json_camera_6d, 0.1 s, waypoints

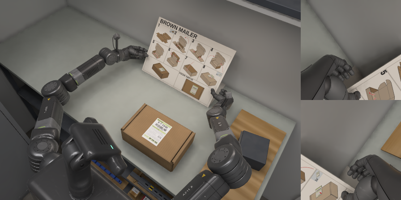R 319 -41 1161, -24 -59 77, 92 11 37, 38, tips 15 20 124, 21 73 126, 4 73 125, -12 73 121, -27 76 109. L -27 -251 1321, 97 15 21, 10 52 -85, 38, tips 15 -20 125, 21 -73 125, 4 -73 125, -12 -74 122, -28 -76 109. Base. Camera 1832, 1 -61 -79
{"right": {"position": [0.319, -0.041, 1.161], "rotation": [0.299, -0.799, -0.521, 0.925, 0.108, 0.365], "gripper": 0.038, "thumb": [0.015, 0.020, 0.124], "index": [0.021, 0.073, 0.126], "middle": [0.004, 0.073, 0.125], "ring": [-0.012, 0.073, 0.121], "little": [-0.027, 0.076, 0.109]}, "left": {"position": [-0.027, -0.251, 1.321], "rotation": [0.237, -0.840, -0.489, 0.104, 0.522, -0.847], "gripper": 0.038, "thumb": [0.015, -0.020, 0.125], "index": [0.021, -0.073, 0.125], "middle": [0.004, -0.073, 0.125], "ring": [-0.012, -0.074, 0.122], "little": [-0.028, -0.076, 0.109]}, "base": [0.000, 0.000, 0.000]}

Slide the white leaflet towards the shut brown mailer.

{"right": {"position": [0.306, -0.053, 1.173], "rotation": [0.306, -0.794, -0.524, 0.923, 0.114, 0.367], "gripper": 0.038, "thumb": [0.015, 0.020, 0.124], "index": [0.021, 0.074, 0.126], "middle": [0.004, 0.073, 0.125], "ring": [-0.012, 0.074, 0.121], "little": [-0.027, 0.076, 0.109]}, "left": {"position": [-0.008, -0.243, 1.319], "rotation": [0.235, -0.839, -0.490, 0.107, 0.524, -0.845], "gripper": 0.038, "thumb": [0.015, -0.021, 0.125], "index": [0.021, -0.073, 0.125], "middle": [0.004, -0.073, 0.125], "ring": [-0.013, -0.074, 0.122], "little": [-0.028, -0.075, 0.109]}, "base": [-0.001, 0.000, 0.000]}
